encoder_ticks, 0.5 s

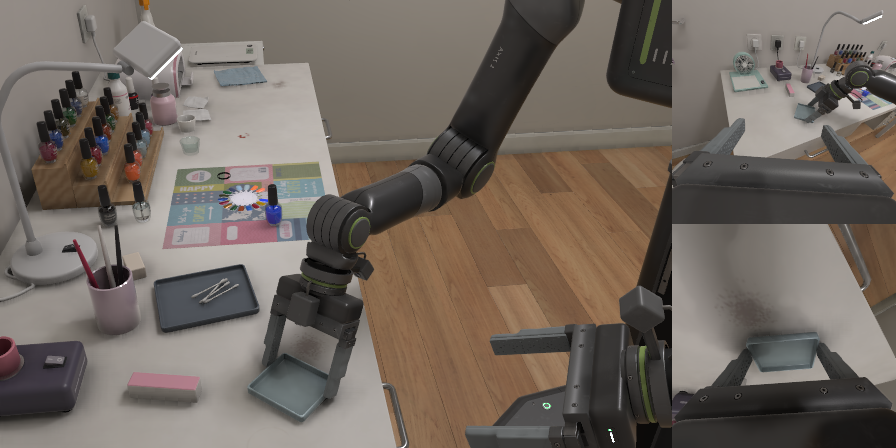R joints 14 14 85 17 -72 -7, 572 -297 19, 44 7 -89, -15 99 0, 93. L joints 24 -4 88 55 -75 124, 590 -12 204, 33 -86 -39, -93 -37 4, 110. Torso joints 758. Camera 1016 185 669, -62 -58 -54, -68 73 0
2204,2209,3014,2245,1234,1974,93,2326,2001,3052,2671,1190,3459,110,758

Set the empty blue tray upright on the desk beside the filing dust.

2209,2206,3007,2241,1230,1973,110,2326,2001,3051,2671,1190,3459,110,758
